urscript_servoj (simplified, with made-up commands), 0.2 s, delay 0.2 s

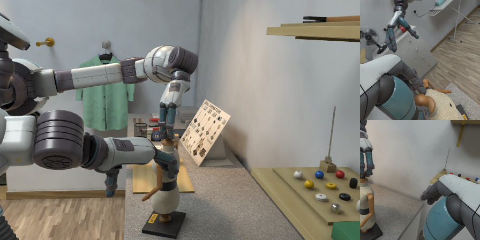R joints -16 98 39 98 140 -44 -23, 679 -447 323, 9 52 -85, 88 35 31, 119, tips 21 -14 152, 30 130 154, 6 130 155. L joints 120 23 -84 83 118 -69 -35, 714 -109 341, 1 -1 -100, 8 100 -1, 24, tips 23 -36 153, 34 -80 154, 8 -80 154. Torso joints 494. Base. Camera 804 -1164 660, -5 97 -25, 100 7 5
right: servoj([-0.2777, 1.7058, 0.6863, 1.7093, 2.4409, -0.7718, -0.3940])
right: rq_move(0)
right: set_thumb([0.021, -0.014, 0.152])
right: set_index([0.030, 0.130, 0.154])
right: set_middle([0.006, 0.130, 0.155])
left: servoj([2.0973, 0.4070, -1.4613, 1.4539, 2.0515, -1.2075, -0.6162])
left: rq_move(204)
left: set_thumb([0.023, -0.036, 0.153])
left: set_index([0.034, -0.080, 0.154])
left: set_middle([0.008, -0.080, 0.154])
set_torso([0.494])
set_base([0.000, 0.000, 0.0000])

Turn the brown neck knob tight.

right: servoj([-0.2761, 1.7039, 0.6871, 1.7092, 2.4407, -0.7737, -0.3940])
left: servoj([2.2155, 0.4628, -1.6028, 1.6185, 1.8354, -1.0064, -0.0333])
left: rq_move(198)
left: set_thumb([0.023, -0.035, 0.153])
left: set_index([0.034, -0.083, 0.155])
left: set_middle([0.008, -0.082, 0.154])
set_base([0.000, 0.000, -0.0002])
